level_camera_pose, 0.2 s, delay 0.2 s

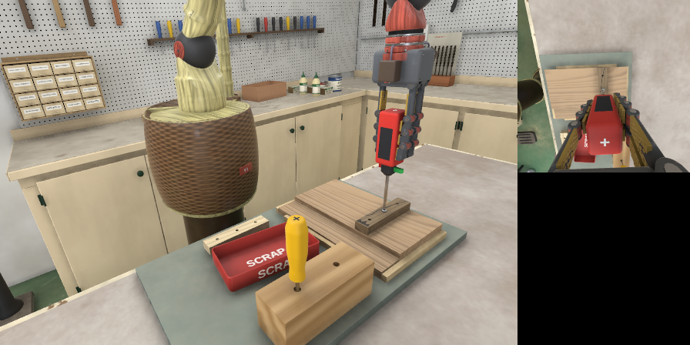R 255 216 576, -1 100 -4, 58 -2 -82, 41. Base. Camera 435, -3 41 91, 100 7 0
R564554394499600496558498418041 B500500500

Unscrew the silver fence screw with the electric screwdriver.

R564555394499600496558498418032
